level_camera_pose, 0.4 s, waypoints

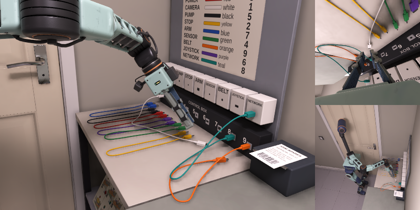R 96 316 770, 56 82 -10, 17 0 99, 22. Base. Camera 405, 0 33 94, 100 -1 0
R524579442556582490517500599022 B500500500

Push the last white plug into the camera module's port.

R531590445553582478539500592022
